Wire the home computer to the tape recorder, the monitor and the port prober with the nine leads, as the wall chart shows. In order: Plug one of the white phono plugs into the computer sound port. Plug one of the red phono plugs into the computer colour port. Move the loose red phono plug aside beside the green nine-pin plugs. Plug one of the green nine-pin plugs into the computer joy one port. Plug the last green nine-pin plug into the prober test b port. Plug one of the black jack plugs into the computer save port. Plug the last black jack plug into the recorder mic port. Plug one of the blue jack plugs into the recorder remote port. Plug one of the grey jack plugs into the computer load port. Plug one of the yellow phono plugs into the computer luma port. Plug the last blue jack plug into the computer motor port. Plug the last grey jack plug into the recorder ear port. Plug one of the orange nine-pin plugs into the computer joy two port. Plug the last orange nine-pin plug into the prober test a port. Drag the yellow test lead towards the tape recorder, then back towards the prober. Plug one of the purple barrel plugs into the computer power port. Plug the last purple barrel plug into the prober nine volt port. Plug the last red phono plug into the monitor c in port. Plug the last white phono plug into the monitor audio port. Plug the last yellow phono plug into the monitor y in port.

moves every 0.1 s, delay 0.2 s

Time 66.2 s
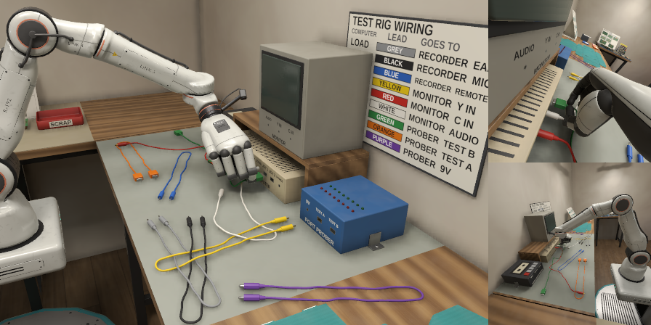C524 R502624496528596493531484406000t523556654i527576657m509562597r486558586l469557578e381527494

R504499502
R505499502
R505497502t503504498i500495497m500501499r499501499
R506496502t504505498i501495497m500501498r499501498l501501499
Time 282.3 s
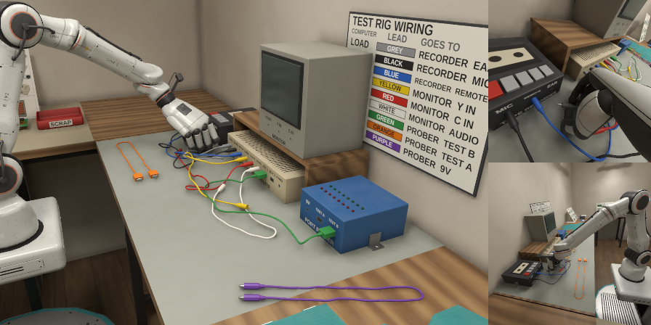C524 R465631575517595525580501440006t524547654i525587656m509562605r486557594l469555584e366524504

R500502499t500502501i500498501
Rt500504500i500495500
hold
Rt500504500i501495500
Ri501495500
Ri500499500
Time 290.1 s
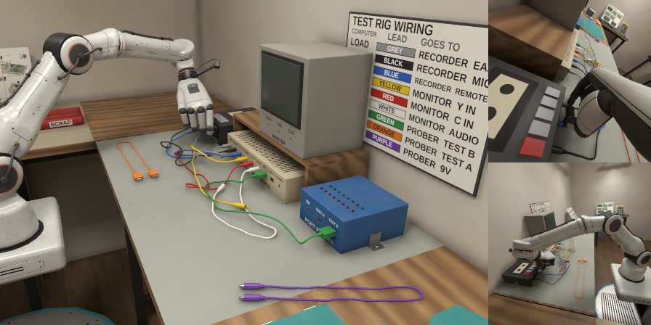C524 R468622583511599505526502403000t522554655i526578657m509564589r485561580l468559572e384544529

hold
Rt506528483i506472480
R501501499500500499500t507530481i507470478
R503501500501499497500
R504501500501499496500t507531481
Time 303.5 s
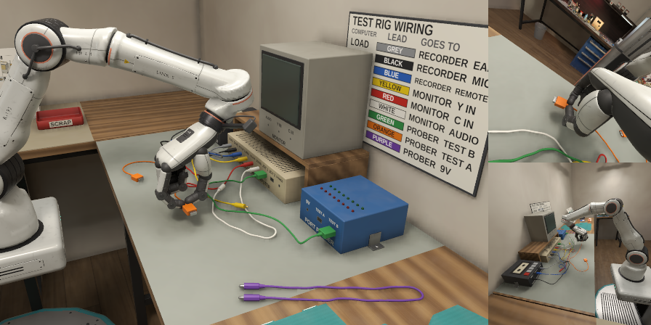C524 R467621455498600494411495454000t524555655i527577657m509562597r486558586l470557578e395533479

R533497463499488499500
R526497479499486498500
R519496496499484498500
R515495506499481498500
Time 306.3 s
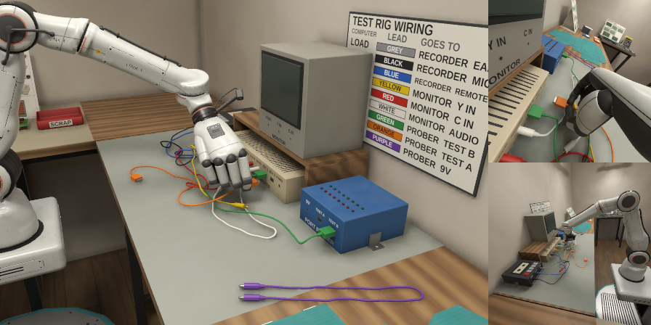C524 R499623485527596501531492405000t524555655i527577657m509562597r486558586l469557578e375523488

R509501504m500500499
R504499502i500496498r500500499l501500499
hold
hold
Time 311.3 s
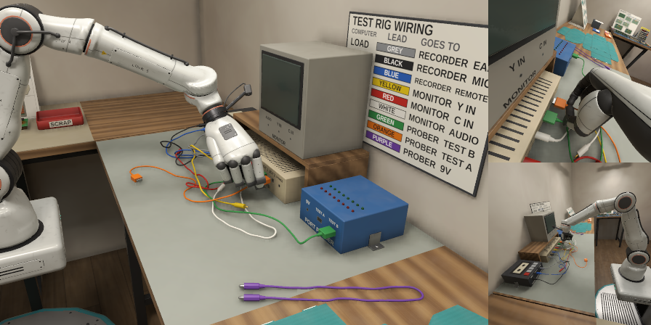C524 R506622488527596512536501407000t523556654i526576657m509564590r486561581l469558574e378524487

hold
R499500500t502505498i501495497m500500499r500500498l500501499
Rt502506498i501494497
Rt502507497i501493496m500500498r500501498
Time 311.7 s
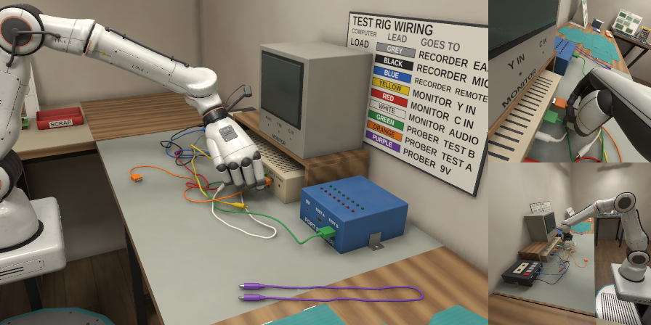C524 R506623488527596512536502407000t523556654i526576657m509564591r485561581l469559574e378524487

Rt502508496l501500499
Ri502492495
Rt503509496i502491495
R500500500
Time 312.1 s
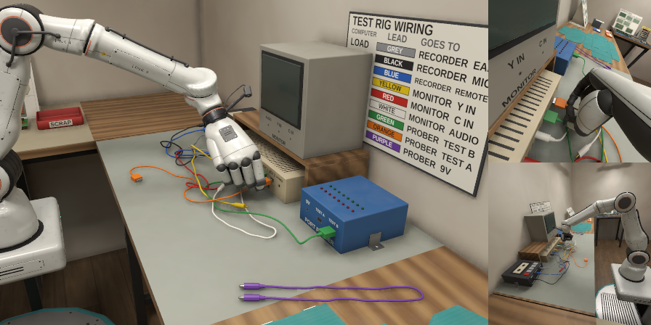C524 R506623488527596512536502407000t523556654i526576657m509563589r486561580l469559572e378524487

R501500500i501492496
R501500500t502505497i501495497m500500501r500500501l501500501
R501500500t502504498i501496498m500499504r500499503l501499503
R501500501m500499505r500498504l501498504
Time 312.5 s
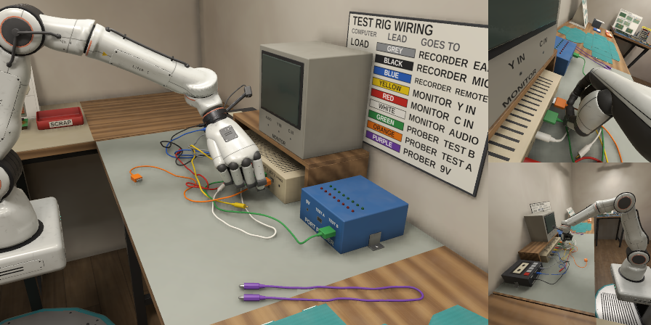C524 R506623488527596512536502407000t523556655i527576657m509563589r486561580l469559572e379525487

R502500501i500496498m500499505r500498504l501498504
R502499501
R502499502
R502498502
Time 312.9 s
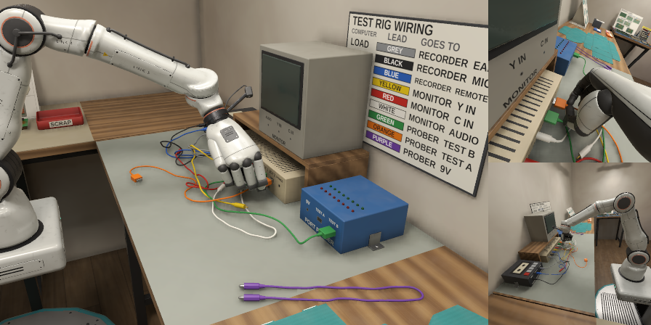C524 R506623488527596512536502407000t522556655i526576657m509562595r486559585l469557577e379525487

R503497503
hold
R503497503
Rt504505498i501494497
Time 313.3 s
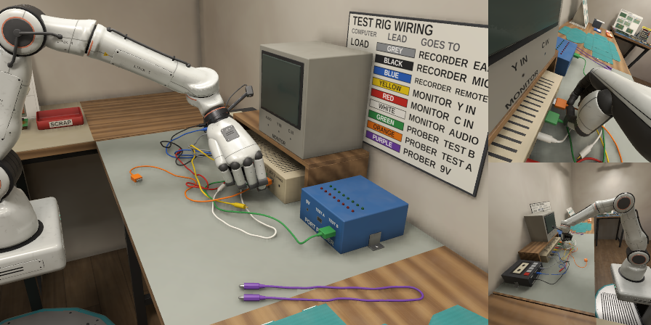C524 R507623488527596512536502407000t521557654i526576657m509562595r486559585l470557577e379525487

Rt504506497i501493497m500501499r500500499l500501499
hold
Rt504507496i501492496m500501498r500501498l501501498
hold
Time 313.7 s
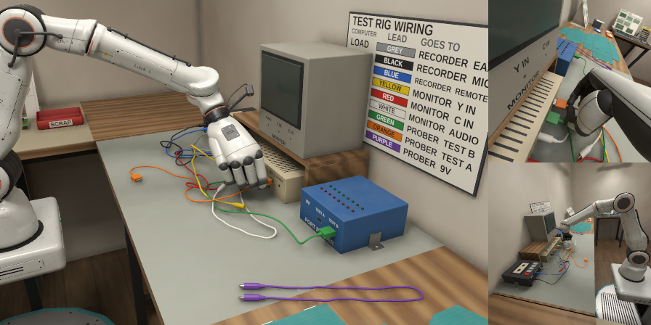C524 R507623488527596512536502407000t521557655i526576657m509563594r486559584l469558577e379525487

Rt505508496i502491496m500501498r500501497l500501498
hold
Rt505509495i502491495m500500497r499501497l500501498
R500499501502501500500
R498499500503502501500
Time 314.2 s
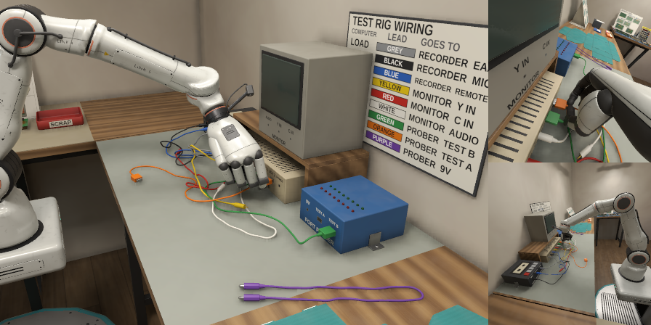C524 R507623488527596512536502407000t521556655i527575657m509564591r486560581l469559574e379525487

R498499499504503502500
R500499500505503502500
R501499500
hold
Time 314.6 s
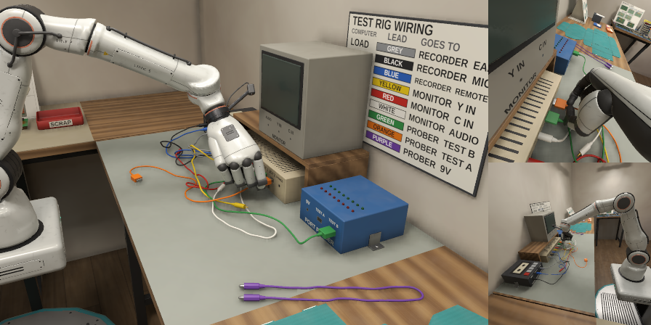C524 R506623489525595517533508406000t522556655i527575657m509563590r485561580l469559573e379525487

R502498501
R503498501
R503498502
R503497502
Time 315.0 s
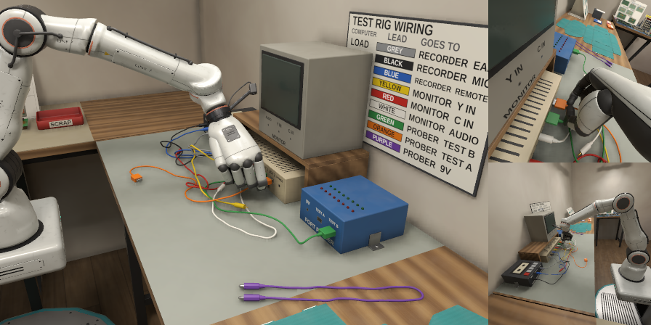C524 R507623488525595518533509406000t522556655i527575657m509563590r485561580l469559573e380525487

R503497503500500500500
R503497503
hold
hold
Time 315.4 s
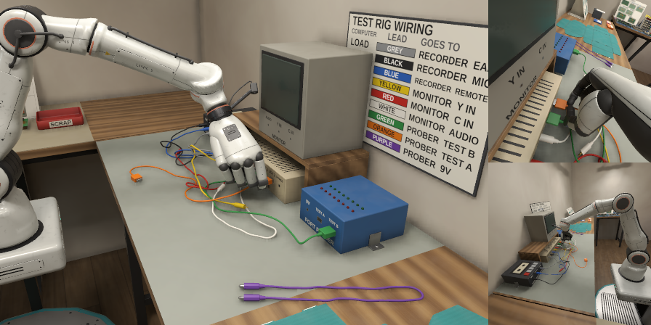C524 R507622489524595518532509406000t521556655i527575657m509563590r485561580l469559573e380525487

hold
R504497504501501499500t505515492i502486492
R506497505501501498500t506520489i504482489
R508496507501501497500t505520489i501480488
R509495509501501497500t505520488i500480487
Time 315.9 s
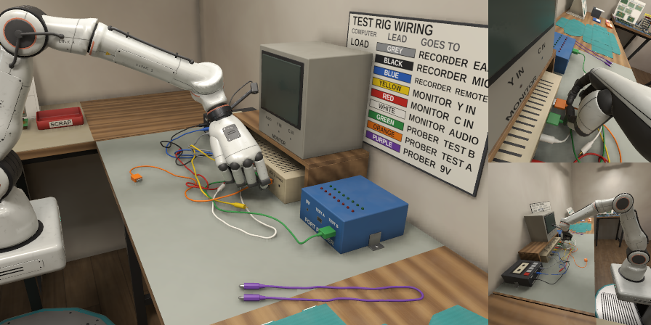C524 R507623488526595518530510405000t522557655i531576657m509563590r485561580l469559573e381525487

R509495508501501497500t508520488
R510495508501500496500m500501499
R510496507501500497500
R511495508501500497500
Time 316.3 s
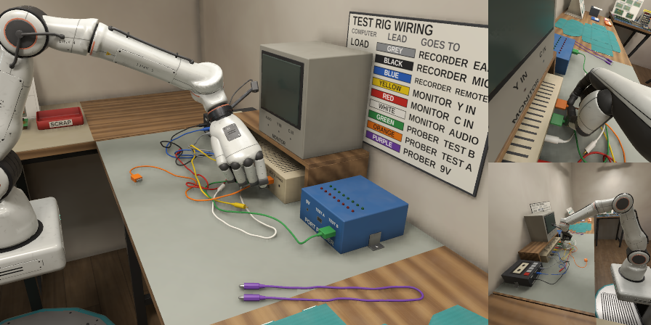C524 R508622490529594519528510405000t519558654i526576657m509564589r485561580l469559573e381526487

R512495508501500497500
hold
hold
R508496505t508520489r500501499l500500499
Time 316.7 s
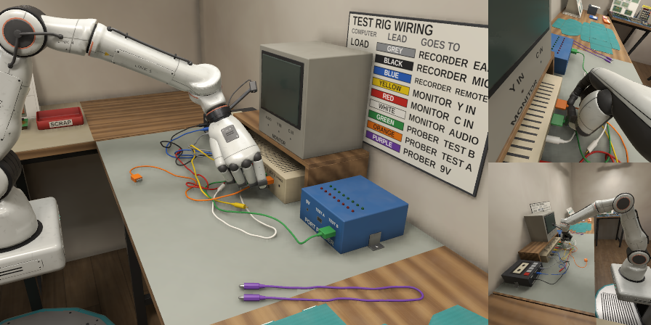C524 R508622490532593520527511404000t519558654i526576657m509564589r485561580l469559573e380525487

R504497503t508513492i503486491m500500503r500499502l501499502
R500498501t506501497i500498497m500498509r501496505l502497507
R497499500t505493500i499507500m500496512r500497512l501498507
R497499500t505491500i499508500m499499511l500499504
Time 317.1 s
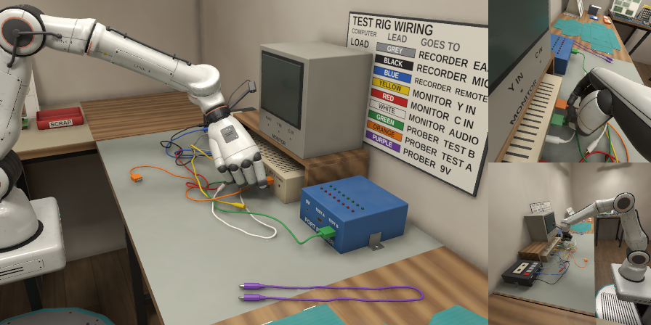C524 R508622490532592520528511405000t519558654i527576657m509564591r486560581l469558574e379525487

R497499499t502492501i499508501m499500507r500500506l500500502
Rt501497501i500503501r500500503l501500502
Rm500500502l501500502
Rt500501500i500499500l500500502
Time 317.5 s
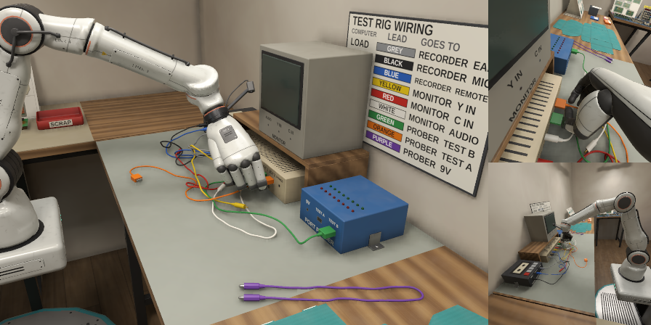C524 R508622490532592520528511405004t525548654i526585657m509561604r486557593l469556581e378524487

Rl500500502
R499498499
R496491498l501499501
R491483498500501500500t500499500l501499501
R480479502499505502500
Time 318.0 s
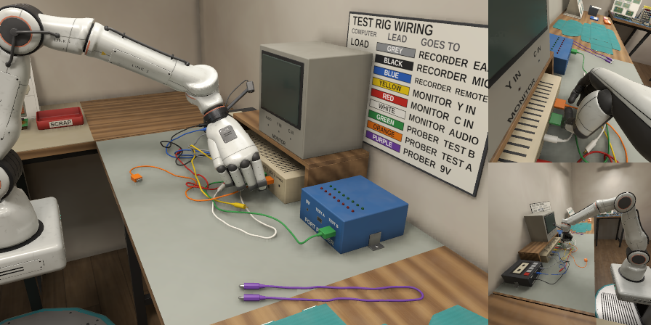C524 R507622490532593520528511405002t525549654i526585657m509561605r486557594l469556583e377524486

R468479507499509504500
R459483513500513504500
R454489518500517505500
R452493520499518507500
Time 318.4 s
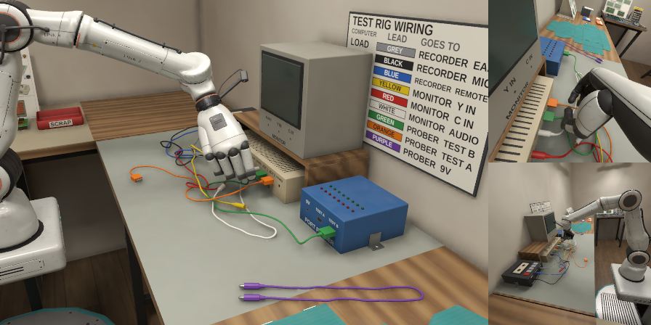C524 R497613491532593516519511402003t525548655i526585657m509561605r486557594l470555584e369521486

R452495522499518507500
R452497522500518507500
R451498521500518507500
R451499521500518508500
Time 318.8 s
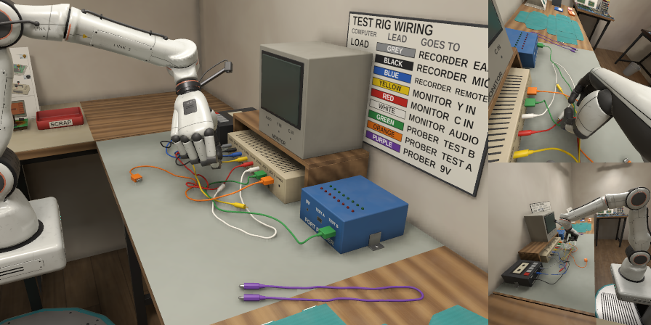C524 R477610500528596507492510401003t525548655i526585657m509561605r486557594l470555584e365520488

R453501521500518508500
R453502521500518507500
R452503521500518507500
R452505521500518508500
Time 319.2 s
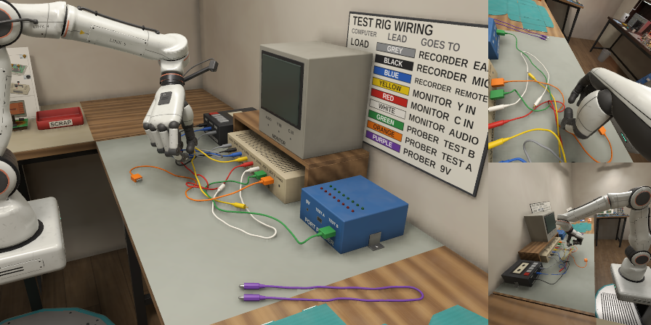C524 R456610508521598500465508407003t525548655i526585657m509561605r486557594l470555584e363520490

R453507520500518508500
R453508520500518507500
R453508520500518507500
R457510518500517507500
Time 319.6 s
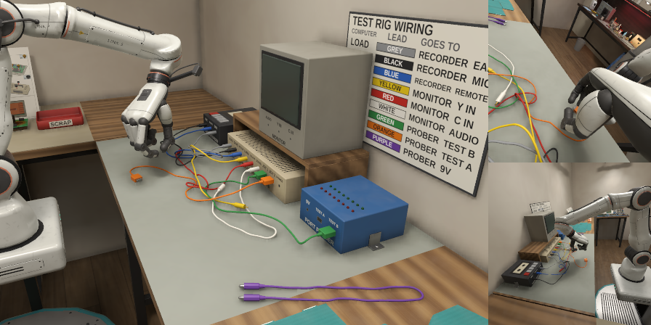C524 R435612517512599495441503419003t525548655i526585657m509561605r486557594l470555584e362520492

R461512515500516507500
R472515508500512505500
R482516504501508504500
R492515499501504503500
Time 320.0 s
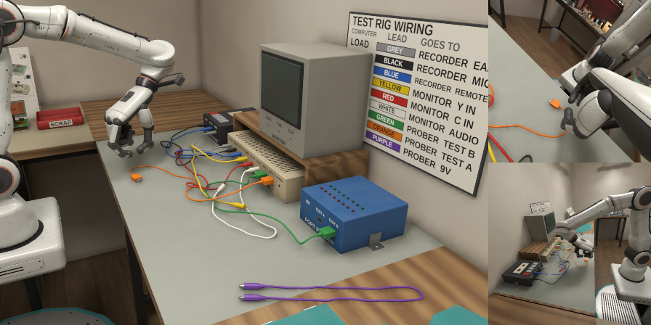C524 R418616525503600492423497436003t525548655i526585657m509561605r486557594l470555584e362521493

R499512497
R501507497
hold
hold
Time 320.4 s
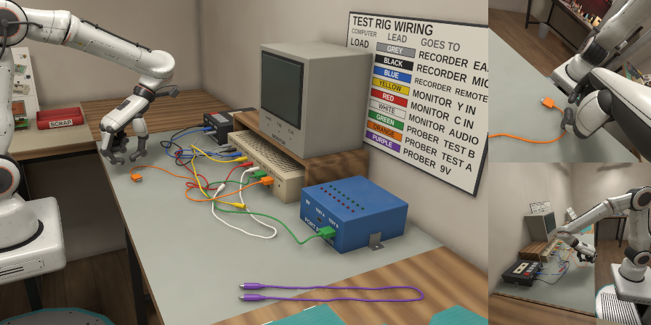C524 R415623525500600492420495440003t525548655i526585657m509561605r486557594l470555584e364521494

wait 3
R500500499
hold
hold
R500499499
hold
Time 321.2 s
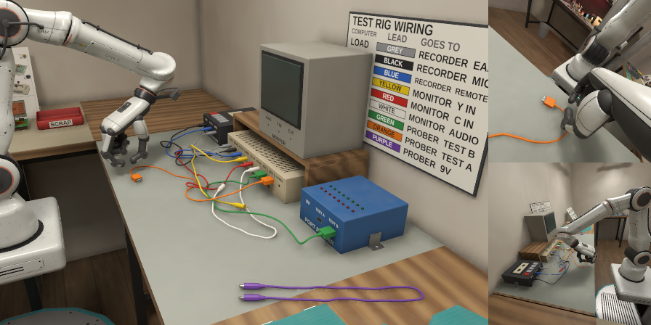C524 R415623524499600493420495440003t525548655i526585657m509561605r486557594l470555584e364521494

R501500498
R503504496
R505507493
R507510491
R507511491
R505511493
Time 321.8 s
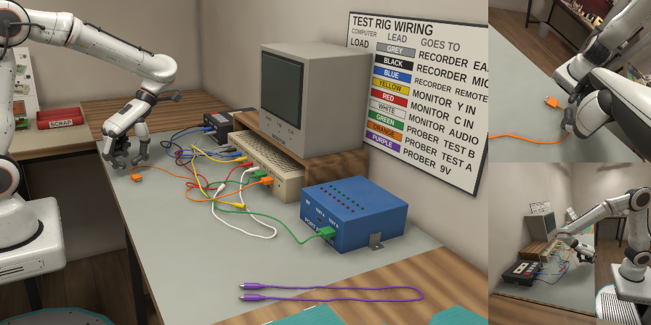C524 R417625522499600493420495440003t525548655i526585657m509561605r486557594l470555584e365521494

R503509495
R502508497
R501506498
R500503499
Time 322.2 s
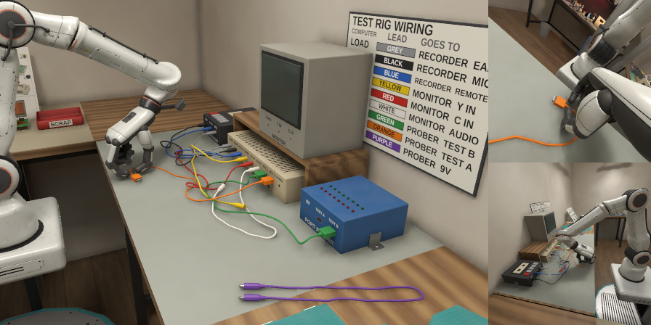C524 R419629520499600493420495440003t525548655i526585657m509561605r486557594l470555584e367522495

R500502499500500500500
hold
Rt499501501
Ri499500500
hold
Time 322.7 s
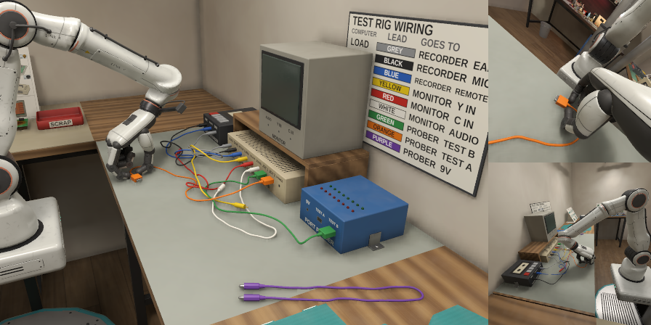C524 R419631520500600492420495440003t524549654i525585657m509561605r486557594l470555584e368522495

Rt500502501i500497500
Rt500504500i500495500
hold
Rt500504500i500495500
Ri500495500
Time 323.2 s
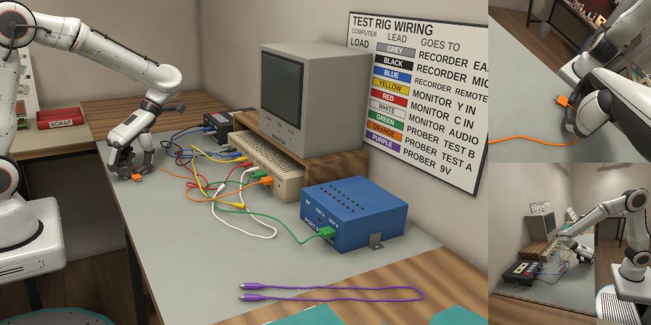C524 R419631520500600492420495440000t524552654i526582657m509561605r486557594l470555584e368522495

Rt500503500
Rt500503500i500495500
Rt500504500
Rt500499500i500495500
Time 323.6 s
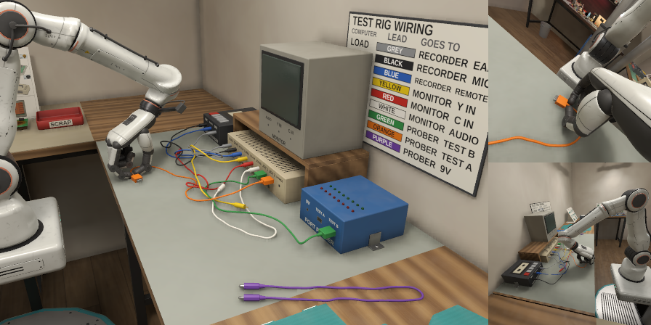C524 R419631520500600492420495440000t524555654i526579657m509561605r486557594l470555584e368522495

Rt501502499i501497499m500501499r500500499
Rt501506497i501493497m500500496r500500496l500501497
Rt501509496i502491495m500500495l501501496
R500500500m500500495r500500496
R500496499m500500495r500500496l501501497
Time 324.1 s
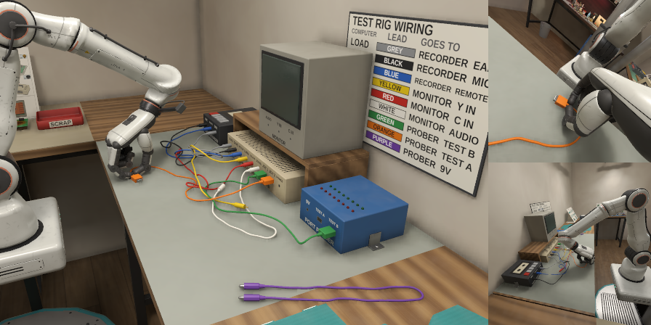C524 R419631520500600492420495440000t524556654i526577656m509562602r486557591l469556582e368522495

R500491499t501506497i501494497m500500496r500500496l501501497
R500486499t500503499i500497499m500500496r500501496l500501497
R501484498m500500496r500501496l500501497
R502484497m500501497l500501497
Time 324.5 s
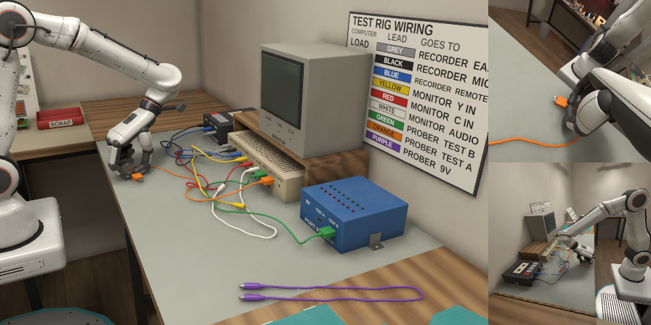C524 R419628520499600493420495440000t525556654i527577656m509562596r486557586l470557578e367522494

R503485497r499502498
R502488497m500501500l501500500
R502492497m500500501r500501500
R501496498l500499501
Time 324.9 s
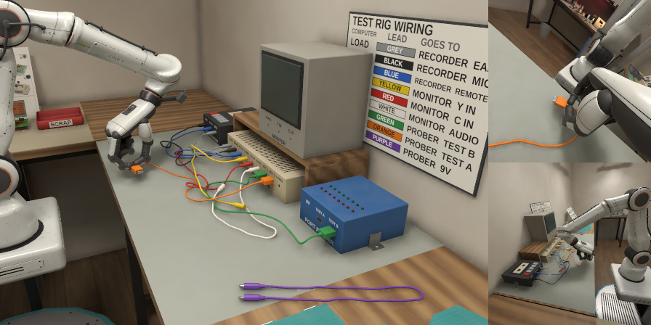C524 R420622519499600493420495440000t524555654i526577657m509563593r486559583l469559575e365521493

hold
Rm500500499
Rr500501499l501501499
hold
hold
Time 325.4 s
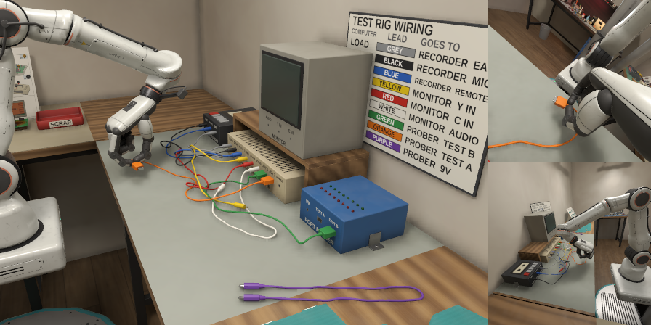C524 R421620518499600492420495440000t524555654i526577657m509563592r486560583l470558575e365521493

R498499504500499500500
R497499507500498500500
hold
hold
R501500495500501500500
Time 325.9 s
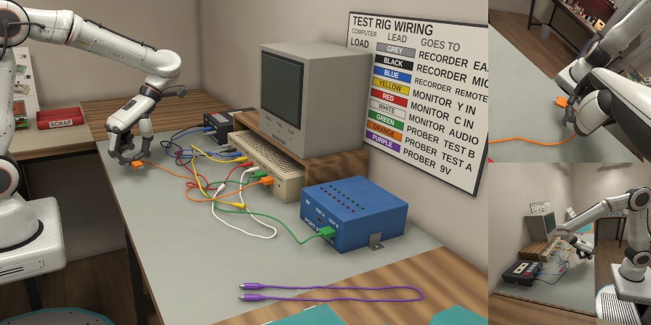C524 R420620520499600492421495438000t524555654i526577657m509563592r486560582l470559575e365521493

R503500490500503500500
R505500485501504500500
R506500482501505500500
R507500479500506500500
